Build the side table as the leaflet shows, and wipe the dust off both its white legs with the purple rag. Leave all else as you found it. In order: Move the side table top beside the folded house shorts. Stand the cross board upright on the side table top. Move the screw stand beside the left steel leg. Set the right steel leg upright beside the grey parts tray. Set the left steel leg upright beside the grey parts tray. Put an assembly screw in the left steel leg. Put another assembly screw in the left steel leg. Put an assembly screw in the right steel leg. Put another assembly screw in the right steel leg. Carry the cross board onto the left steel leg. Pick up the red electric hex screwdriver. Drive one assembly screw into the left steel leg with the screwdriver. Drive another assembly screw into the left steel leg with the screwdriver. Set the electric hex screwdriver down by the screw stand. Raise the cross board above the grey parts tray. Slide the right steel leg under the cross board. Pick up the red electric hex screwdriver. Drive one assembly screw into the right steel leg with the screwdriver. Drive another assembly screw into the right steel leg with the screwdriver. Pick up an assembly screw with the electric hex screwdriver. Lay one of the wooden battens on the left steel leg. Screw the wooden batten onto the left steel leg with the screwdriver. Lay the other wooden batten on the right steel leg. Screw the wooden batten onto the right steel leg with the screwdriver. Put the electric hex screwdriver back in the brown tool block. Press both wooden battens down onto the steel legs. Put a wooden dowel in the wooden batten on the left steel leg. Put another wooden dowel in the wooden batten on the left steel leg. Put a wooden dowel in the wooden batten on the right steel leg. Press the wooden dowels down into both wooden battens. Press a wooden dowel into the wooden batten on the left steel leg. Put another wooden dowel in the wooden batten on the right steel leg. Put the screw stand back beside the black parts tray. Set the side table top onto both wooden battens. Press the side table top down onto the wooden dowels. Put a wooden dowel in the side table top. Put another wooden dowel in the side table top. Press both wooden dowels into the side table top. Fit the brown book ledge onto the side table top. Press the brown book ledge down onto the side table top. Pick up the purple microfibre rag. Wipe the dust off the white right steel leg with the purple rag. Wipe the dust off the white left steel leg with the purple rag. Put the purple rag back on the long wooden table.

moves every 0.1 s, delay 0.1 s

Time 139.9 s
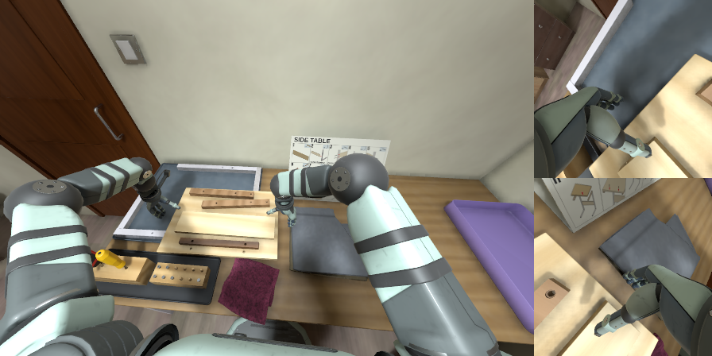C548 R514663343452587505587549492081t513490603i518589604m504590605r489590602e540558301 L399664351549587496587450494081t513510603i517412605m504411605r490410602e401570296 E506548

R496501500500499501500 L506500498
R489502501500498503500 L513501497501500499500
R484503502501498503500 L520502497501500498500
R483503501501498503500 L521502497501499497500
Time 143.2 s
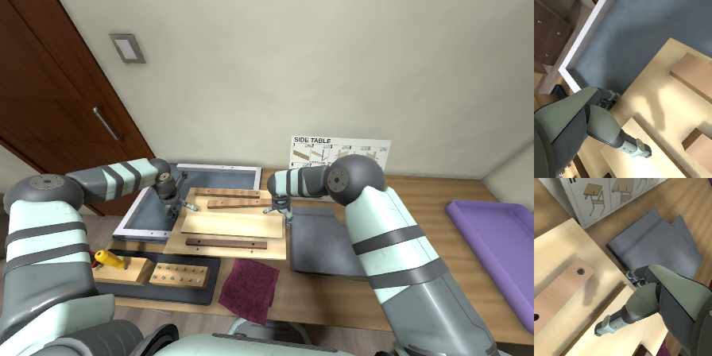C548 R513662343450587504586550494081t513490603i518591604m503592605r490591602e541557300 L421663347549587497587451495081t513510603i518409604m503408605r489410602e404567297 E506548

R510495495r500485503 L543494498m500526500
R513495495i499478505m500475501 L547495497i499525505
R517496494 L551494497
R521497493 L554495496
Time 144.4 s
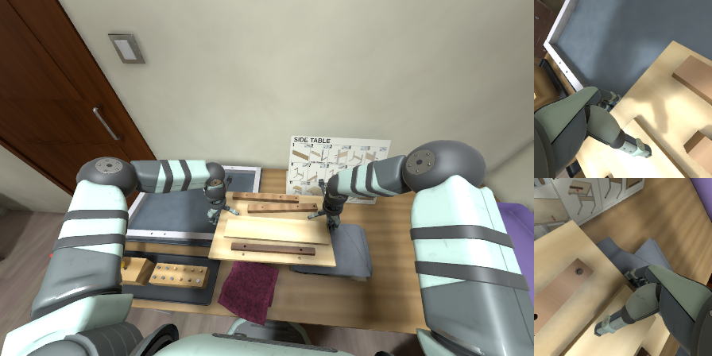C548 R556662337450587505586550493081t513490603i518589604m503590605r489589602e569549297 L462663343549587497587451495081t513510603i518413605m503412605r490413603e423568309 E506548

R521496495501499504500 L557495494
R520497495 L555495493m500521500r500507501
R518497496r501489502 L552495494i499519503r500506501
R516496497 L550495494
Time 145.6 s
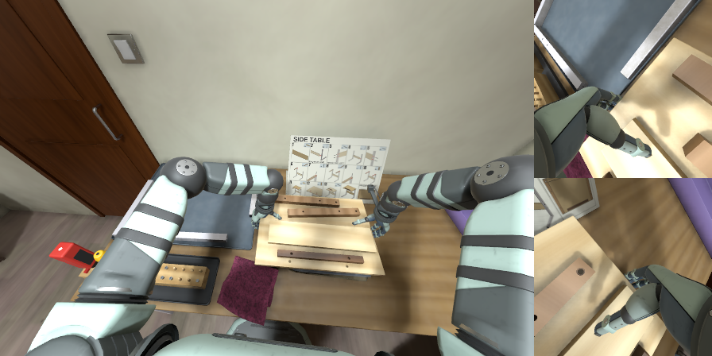C548 R598663331450586505586550493081t513490603i518589604m503590605r490589603e591550289 L505664339549587497587451494081t513510603i517413605m503411605r489411603e460572313 E506548

R497501500r501491501 L529500494i500514502r500503501e522502496
R490503501m500475500 L521501495i499515503m500520501
R487504502r500492501 L516502496r500505501
R485505502m500477500 L515505496
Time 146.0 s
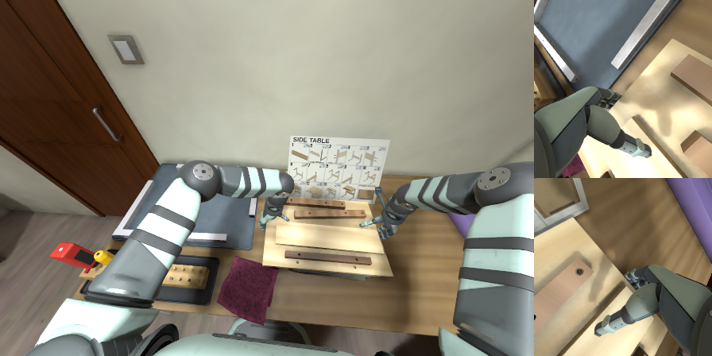C548 R603665331450586504586550493081t513490603i518587605m503588606r490587603e592553289 L510666338549587497587451494081t513510603i518409603m503408604r489408602e465573312 E506548

R485505502i499482503r500495501 L515506497i500518505m500523502
R485505502m500479500r500496501 L516505497r500506501
R484504502i500483503m500480500r500497501 Lm500523502
Ri500485503m500482500r501498501 Li500518504
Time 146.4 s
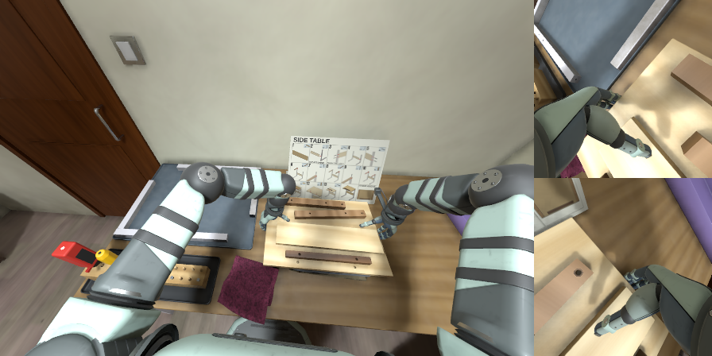C547 R604666332451587505587549493081t513490603i517586605m503586606r489586603e592554291 L510667339548588497588452494081t513510603i518410604m503410604r489410602e467574313 E506548

Rr501499500 Lr500505502
Ri500486503m501483501r501499500 Lm501522502
Ri500486503m501483501r500499500 L516503496
Ri500486503m501483501r500500501
Ri500487503m501484501 Lm500522502
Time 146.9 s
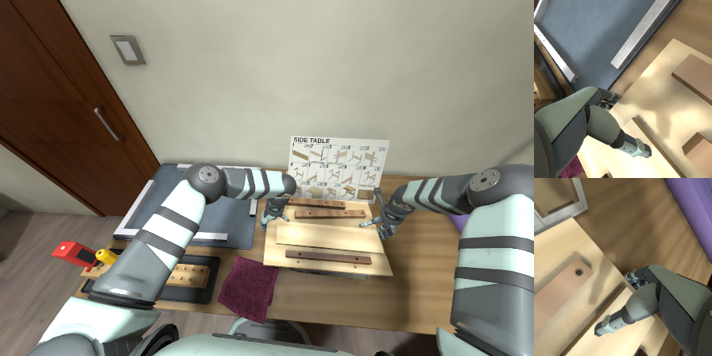C547 R604666332451587505587549492081t513490603i517587605m503588605r490588603e592554291 L511667339548588497588452494081t513510603i518411604m504410605r489410602e467574313 E506548

Rr500501500 Li499517504
Ri500487503
Ri500487503m500484502 Lr501504501
Ri500487503m500484502
Ri500487503m501484502
Rm501484502
R487504501 L515503497
R490504501 L513503497
R495504501i500487504r500500499 L508503497r500503501
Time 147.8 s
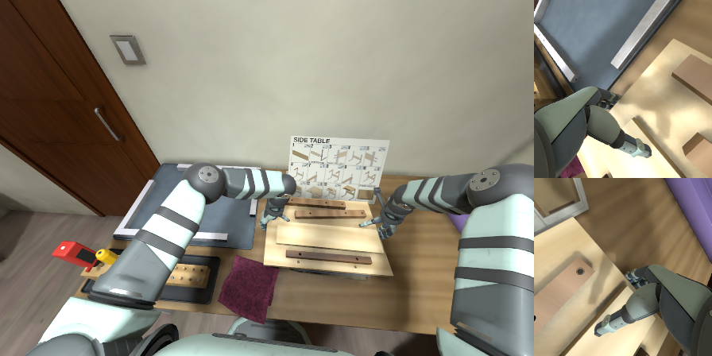C547 R603666332451587505587549493081t513490603i517589604m503589605r490590602e593554291 L511667339548588497588452494081t513510603i518412604m503411605r490411602e467574313 E506548

R499503500 L503503497
R504502499i501490503m501487501r500501500 L499502498i500514503m500518502r500500501
R506500499m501491501 L496499499i500510502m500515501r500497499
R506493499i501498501m500495500 L495492499500501496500i500506501m500510501
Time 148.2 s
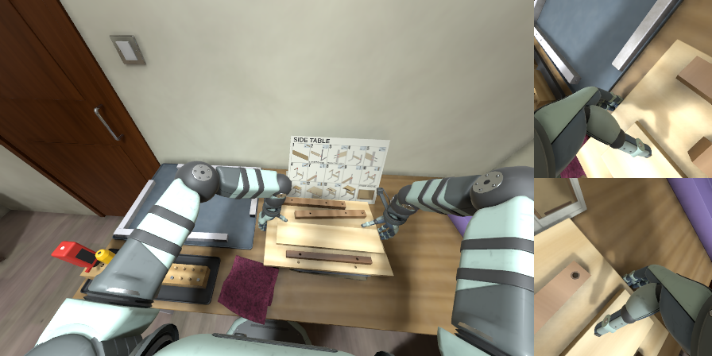C548 R606667331449586504586551493079t513490603i518581607m503581607r490590602e594555290 L508667339550587497587450494078t513510603i518419607m503419607r490413603e463574314 E506548

R507484498i500502500m500499500 L495484498i500502500m500505500
R506475497i500508498m500505499 L496475498i500498500m500501500
R503471497i499510497m500511499 L496471498i500494499m500498500
R502471498m500511499 L496471499i500490498m500489499
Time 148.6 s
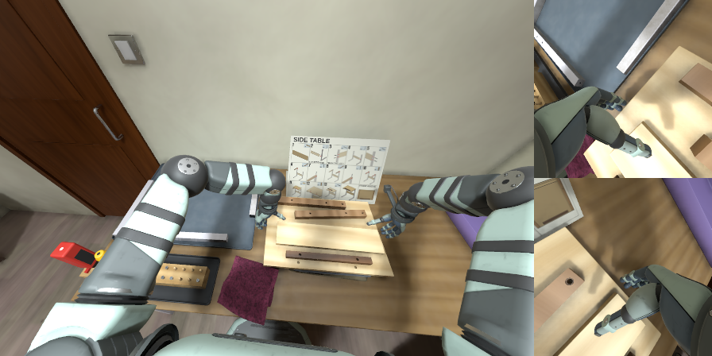C548 R608661331447585504584553494077t513490603i518581607m504578607r490590602e596551286 L506661338552585496585448493073t513510603i518423607m503425607r490410602e457569314 E506548

R501474499 L496475500i500491497m500487498
R500482500i500503499m500504499 L497483500m500489498e500484497
R499491499 L498491500e503488497
hold
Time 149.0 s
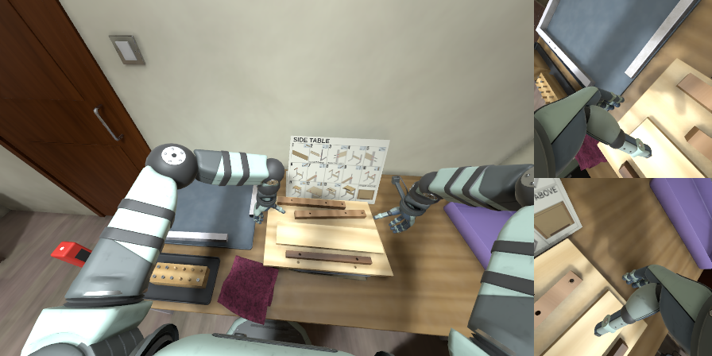C548 R609650331447585504584553494081t513490603i517587605m504589606r490590602e595543283 L505651339553585496585447493081t513510603i518415605m503412606r490410602e455560313 E506548

R500498499
L499499499
hold
hold
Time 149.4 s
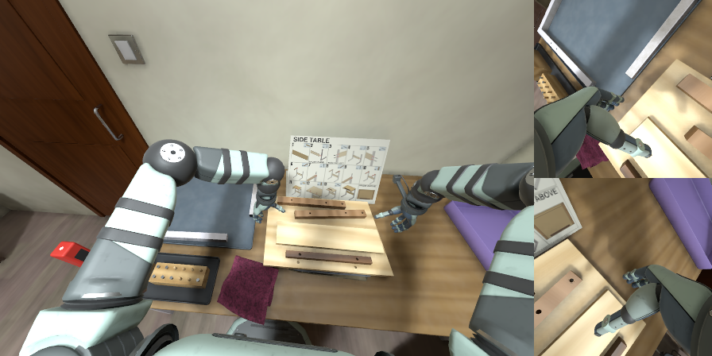C548 R609649331447585504584553493081t513490603i517589604m504590605r490590602e595543283 L505650339552585496585447493081t513510603i518415605m503410605r490410602e455560312 E506548

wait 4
R498499499 L498500499
R497499499
L498500499i500496499
hold
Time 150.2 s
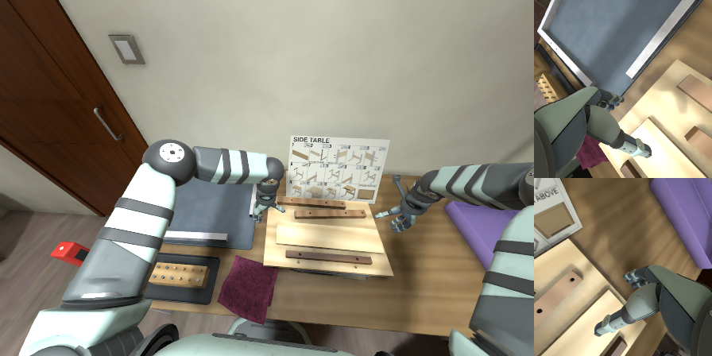C548 R609649331447585504584553493081t513490603i517589604m504590605r490590602e595543283 L505650339553585496585447493081t513510603i518414605m503410605r490410602e455560313 E506548

hold
hold
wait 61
B499499500
B492493500
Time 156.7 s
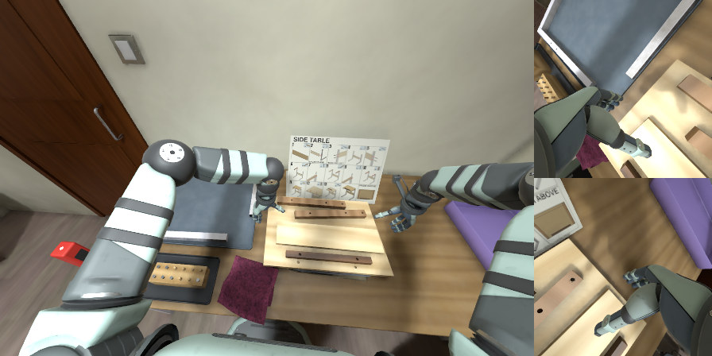C548 R609649331447585504584553493081t513490603i517589604m504590605r490590602e595543283 L505650339553585496585447493081t513510603i518411604m503410605r490410602e455560312 E506548

B481484500
B470475500
B463468500
B459464501
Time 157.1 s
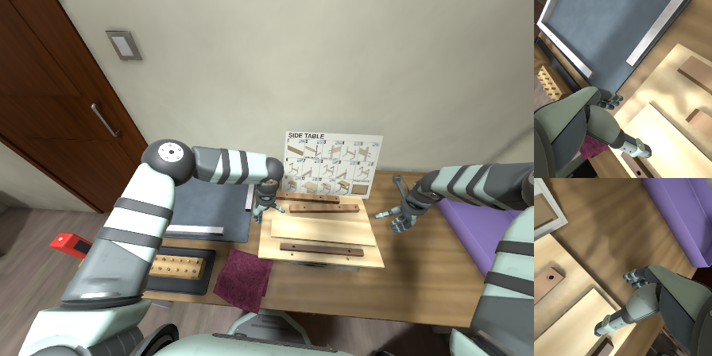C548 R608650328447584504584554493081t513490603i517589604m504590605r490590602e593542277 L504650336552585496585448493081t513510603i518411604m503410605r490410602e452559308 E506548

B463462507
B471469505
B479483498
R491500502 L490505502 B489496496
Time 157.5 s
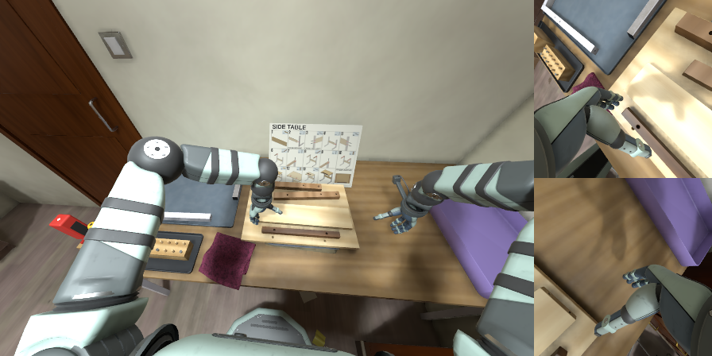C548 R602649328446584505584554494081t513490603i517589604m504590605r490590602e585539280 L498649336552585498585448492081t513510603i518411604m503410605r490410602e440559312 E506548

R492503507 L490508506
hold
hold
hold
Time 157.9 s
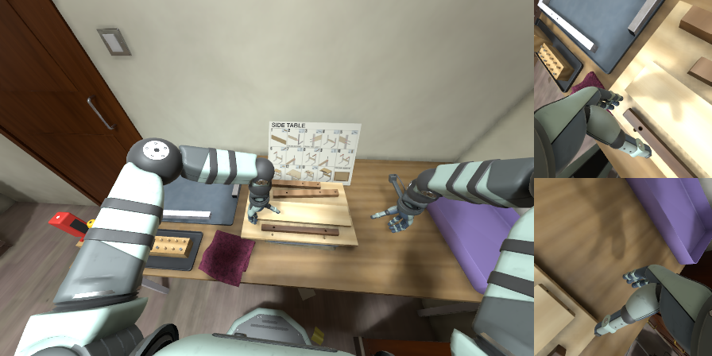C549 R604649326448585503585553493081t513490603i517589604m504590605r490590602e590538273 L499651334553584496584446494081t513510603i518411604m503410605r490410602e445558305 E506548

hold
hold
L499500494
R496499500
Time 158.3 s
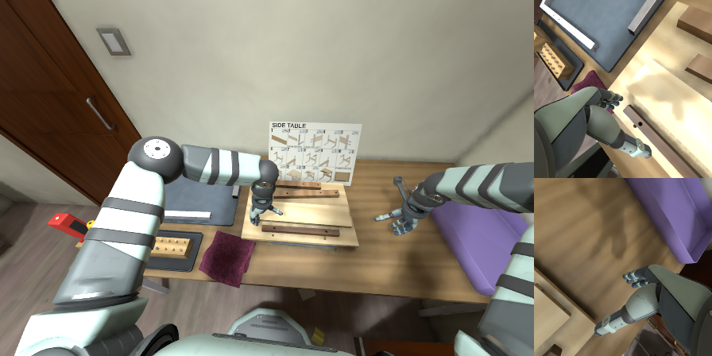C548 R603649326446584505584554494081t513490603i517589604m504590605r490590602e588538276 L499649334552585497585448492081t513510603i518411604m503410605r490410602e443558308 E506548

hold
R495500502 L493503501 B500500500
R498500498
hold
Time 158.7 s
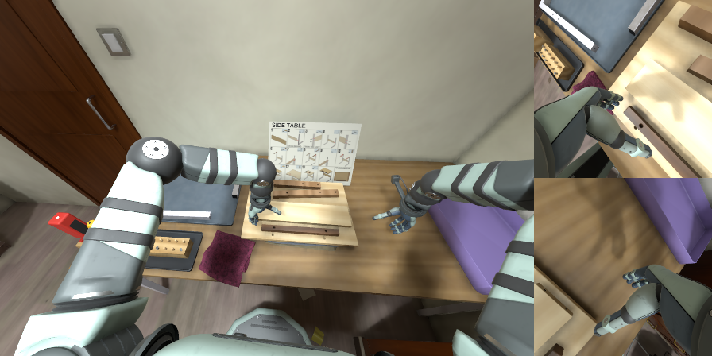C548 R604649326447585504585553494081t513490603i517589604m504590605r490590602e589538274 L499650334553585496584447493081t513510603i518411604m503410605r490410602e444558307 E506548

hold
L499500496m500501500
Li499500500m500515499r500507501
Li497500500m500537489r500532497
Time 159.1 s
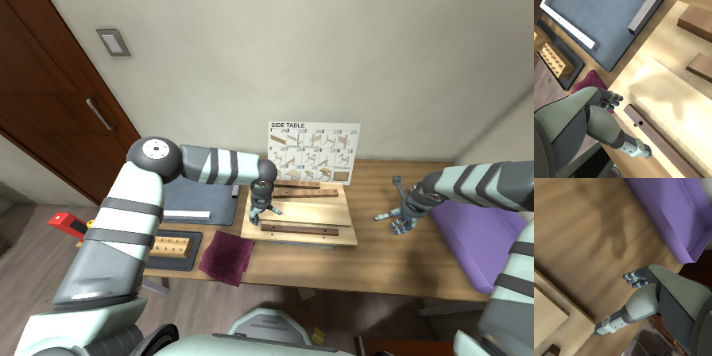C548 R603649326447584504584554494081t513490603i517589604m504590605r490590602e588538275 L499649334553585497585447493081t513510603i517411604m503415605r490412602e443558308 E506548

Li496500500m501547469r501552476
L496502498500500500500i496500500m502534462r502545460
Lm501516473r502522459
Lm501504489
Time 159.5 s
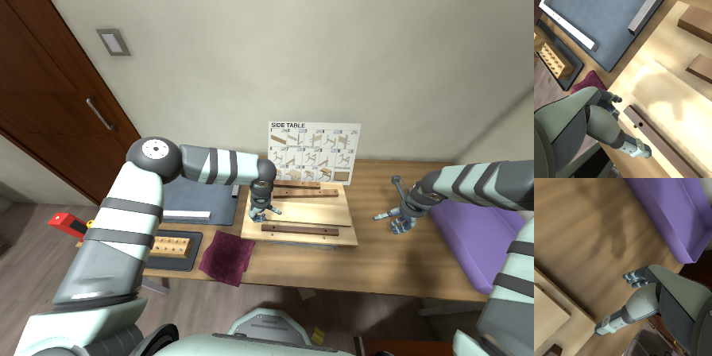C548 R603649326447585504584553494081t513490603i517589604m504590605r490590602e589538275 L499650334553585496584447493061t513510603i513411604m505462569r492467565e443558307 E506548

Lm500501494r500500492
Lr500500497
Lm500500497
hold
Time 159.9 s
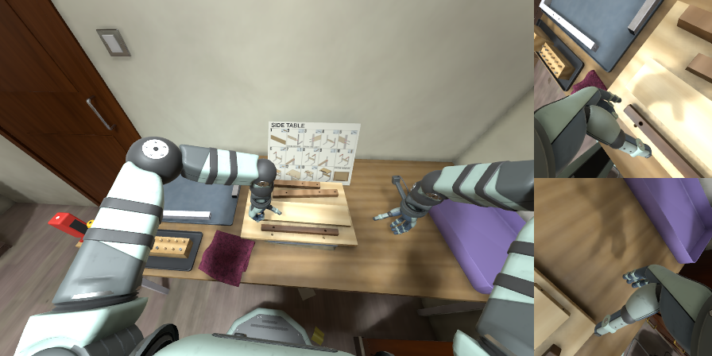C548 R603649326447585504584553494081t513490603i517589604m504590605r490590602e588538275 L499650334553585497585447493060t513510603i513411604m505463563r492466556e443558308 E506548

hold
Ri499500500m500494500r500499500 L497501498
Ri498500500m500472495r500482501
Ri496500500m500453477r500455489
Rm501457464r502447463
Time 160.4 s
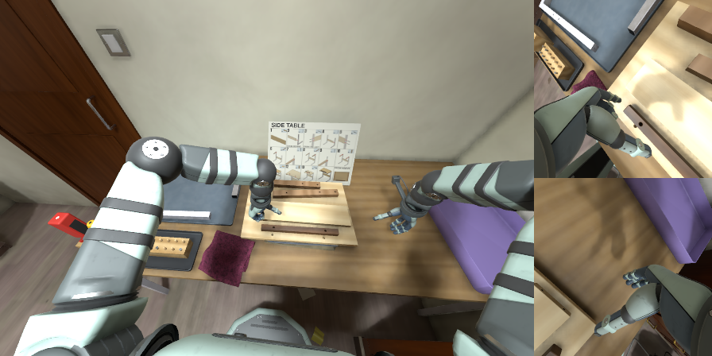C548 R603649326447585504584553494077t513490603i516589604m504571603r490578603e588538275 L499650334553585497585447493060t513510603i513411604m505463563r492467556e443558308 E506548

Rm498477465r502466455
Ri498504499m500492480r502490469
Ri498501499m501498492r500499489
Rm501499497r500500495
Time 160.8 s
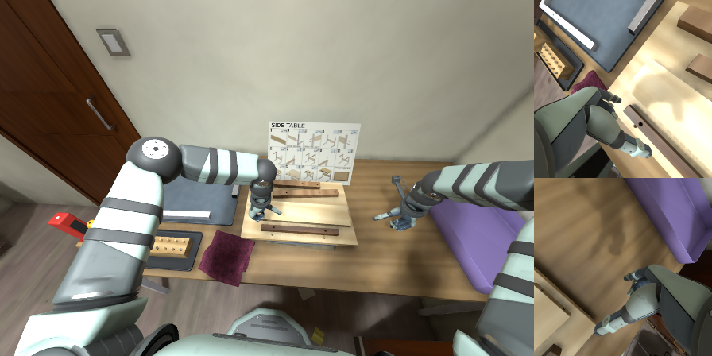C548 R603649326447585504584553494061t513490603i514589604m505538565r492534559e588538275 L499650334553585497585447493060t513510603i513411604m505463563r492467556e443558308 E506548

hold
Ri500503499
Rm500500499
R496500499501500500500 L497501498501500500500
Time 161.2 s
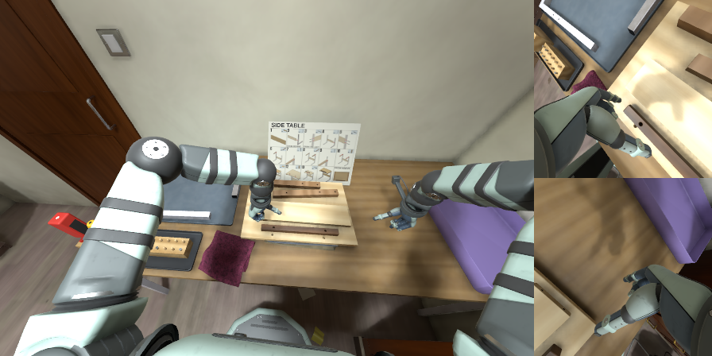C548 R603649326447585504584553494059t513490603i513586605m505537563r491534556e588538275 L499650334553585497585447493060t513510603i513411604m505463563r492467556e443558308 E506548

R493499499503500500500 L496501498503500500500
R485499500508501499500 L493500500507500500500
R472499503515501497500 L488499503515500500500
R461498505521501496500 L485498504522500500500
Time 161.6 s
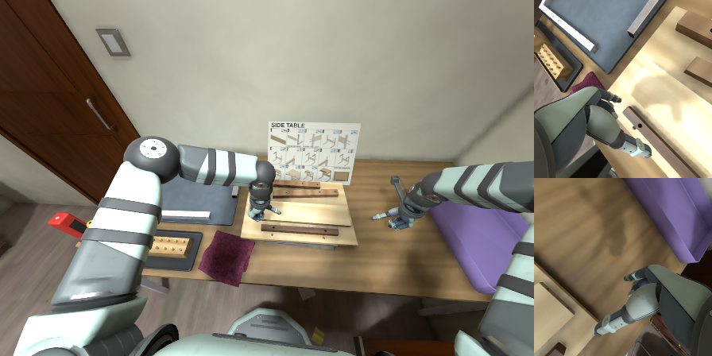C548 R599649327448585512585553498060t513490603i513588604m505537562r491534556e589536273 L497649335553585504584448488060t513510603i513411604m505463563r492467556e440557307 E506548

R454498506525502496500 L483499505525500499500
R455502506525502496500 L484502506525500499500
R463509505521501497500 L487509505521500500500
R474514504515501498500 L491515504514500500500
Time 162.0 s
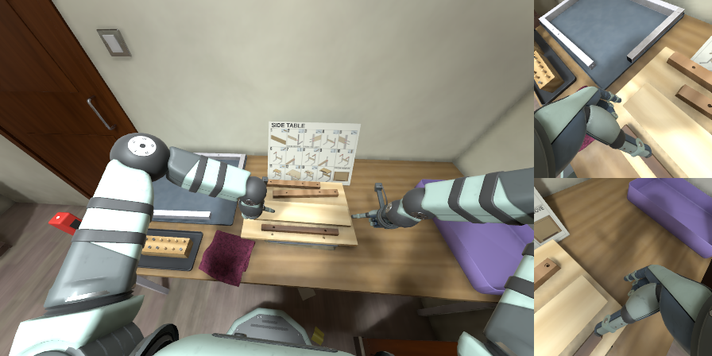C548 R582649331453578542588545514060t513490603i513588604m505537562r491534556e588537276 L492649339554577533584454470060t513510603i513411604m505463563r492467556e440557308 E506548

R486514502508501499500 L495514501507499500500
R494510499 L497510499503499500500
R497504498
hold
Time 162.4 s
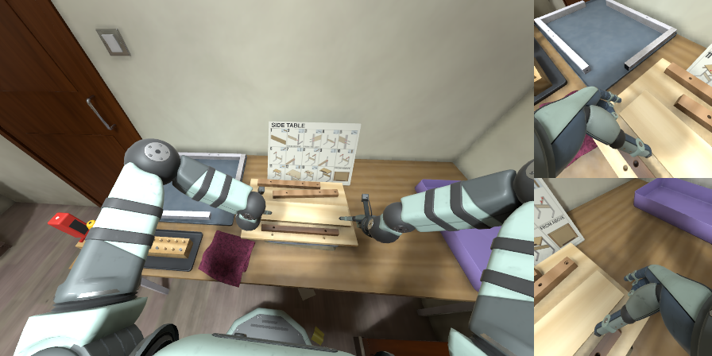C548 R577654332455574550589543518060t513490603i513588604m505537562r491534556e587542279 L491654340554574540584457466060t513510603i513411604m505463563r492467556e441560308 E506548

hold
hold
hold
L497501499
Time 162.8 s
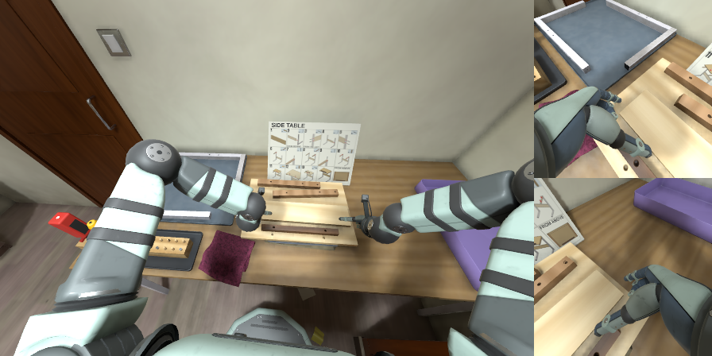C548 R577654332455574550589543518060t513490603i513588604m505537562r491534556e587542279 L491654340554574540584457466060t513510603i513411604m505463563r492467556e441560308 E506548

hold
hold
hold
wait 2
R496501499 L498502498
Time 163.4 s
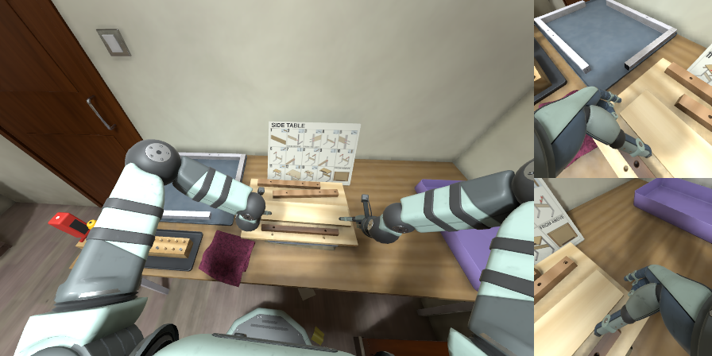C548 R577654332455574550589542518060t513490603i513588604m505537562r491534556e587542279 L490654340554574540584457466060t513510603i513411604m505463563r492467556e441560308 E506548

hold
hold
hold
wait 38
R496502499 L498502499
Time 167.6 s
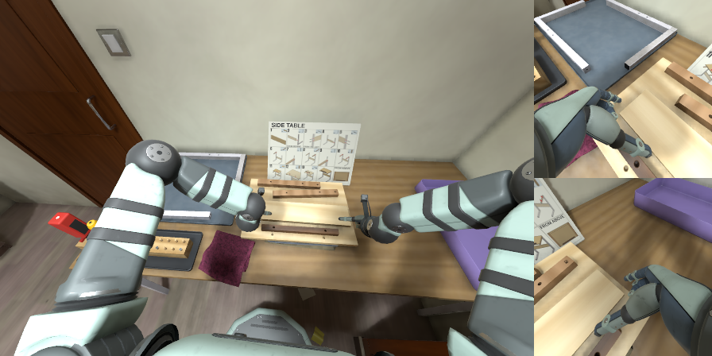C548 R577654332455574550589542518060t513490603i513588604m505537562r491534556e586542279 L490654340554574540584457466060t513510603i513411604m505463563r492467556e441560308 E506548

R495505499 L498505498
R494510499 L499510498
R492514498 L499515499
R491516498 L499517499
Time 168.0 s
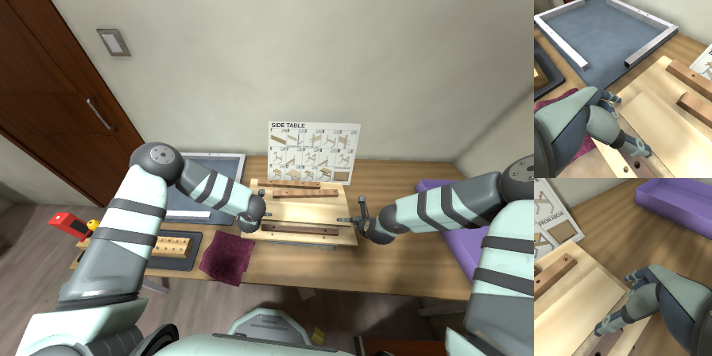C548 R575658332455574550589542518060t513490603i513588604m505537562r491534556e585545282 L491658340554574540584457466060t513510603i513411604m505463563r492467556e442563309 E506548

R492516499 L499516498
R494514498 L499514498
R495511498 L499511498
R496507498 L499508498
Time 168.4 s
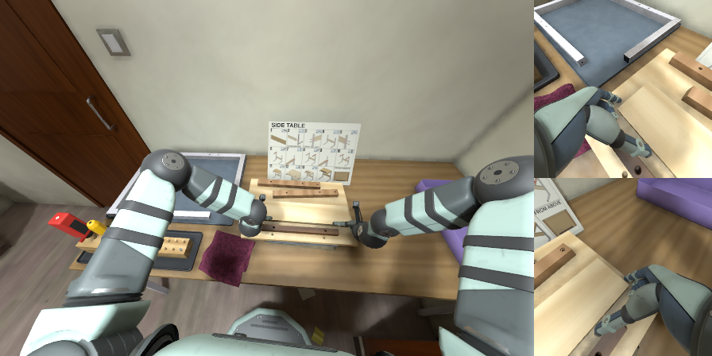C548 R574663332455574550589542518060t513490603i514588604m505537562r491534556e584550286 L491663340554574541584458465060t513510603i514411604m505463563r492467556e444567310 E506548

R496507499 L499508498
hold
R497506500i497501499
Ri496502499 Li497500499
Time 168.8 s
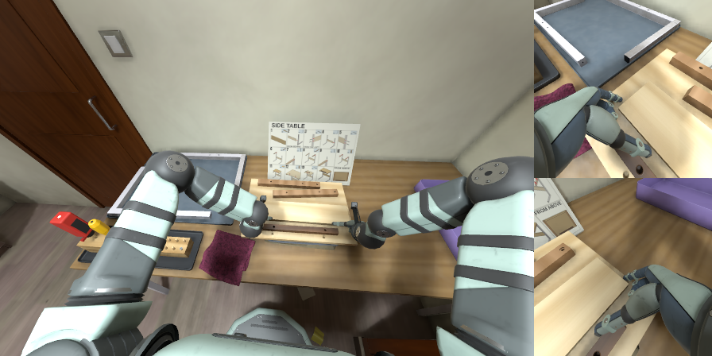C548 R574664333456574551589541518060t513490603i515588604m505537562r491534556e584551287 L491664341553574542584459465060t513510603i515412604m505463563r492467556e445568311 E506548

Li496499499
Ri496503498
Ri496503498 Li495499499
Ri495503498
R496504499 L500505499
